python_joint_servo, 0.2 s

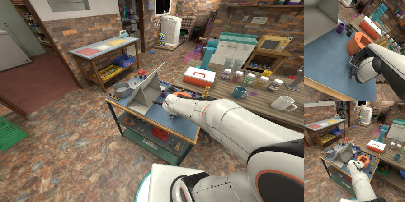R joints -19 -9 138 -62 39 72, 500 65 52, 0 -3 -100, 92 -40 1, 24, tips 21 43 177, 34 89 178, 9 89 178, -14 61 80, -31 59 72. Torso joints 357. Base. Camera 21 167 666, 70 9 -70, 13 -99 0
arm.servo_j([-0.333, -0.151, 2.407, -1.077, 0.677, 1.259])
arm.gripper.move(0.024)
arm.move_thumb(0.021, 0.043, 0.177)
arm.move_index(0.034, 0.089, 0.178)
arm.move_middle(0.009, 0.089, 0.178)
arm.move_ring(-0.014, 0.061, 0.080)
arm.move_little(-0.031, 0.059, 0.072)
torso.move(0.357)
base.move(0.000, 0.000, 0.000)

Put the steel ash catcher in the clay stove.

arm.servo_j([-0.335, -0.163, 2.398, -1.058, 0.693, 1.226])
arm.gripper.move(0.033)
arm.move_thumb(0.021, 0.039, 0.177)
arm.move_index(0.034, 0.093, 0.178)
arm.move_middle(0.009, 0.094, 0.178)
arm.move_ring(-0.014, 0.060, 0.083)
arm.move_little(-0.031, 0.058, 0.074)
